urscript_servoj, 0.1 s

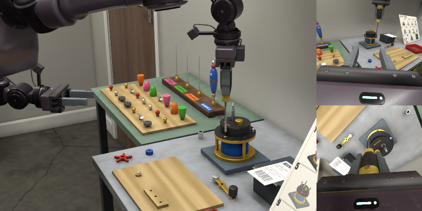R joints 126 72 -130 92 -84 10 166, 447 -463 229, 0 0 -100, 87 50 0, 33. L joints -28 31 -38 120 -13 11 2, 296 -76 162, 50 -87 1, -87 -50 0, 49. Torso joints 784. Base. Camera -629 -1207 693, 69 63 -36, 67 -75 -4
servoj([2.1934, 1.2606, -2.2634, 1.6023, -1.4735, 0.1741, 2.9034]) # right
rq_move(180) # right
servoj([-0.4837, 0.5371, -0.6609, 2.1016, -0.2269, 0.1909, 0.0264]) # left
rq_move(141) # left
set_torso([0.784])
set_base([0.000, 0.000, 0.0000])

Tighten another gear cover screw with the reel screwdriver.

servoj([2.2646, 1.2446, -2.3398, 1.6094, -1.4622, 0.2011, 2.8014]) # right
rq_move(255) # right
servoj([-0.4861, 0.5392, -0.6602, 2.1047, -0.2262, 0.1913, 0.0263]) # left
set_base([0.000, 0.000, 0.0002])
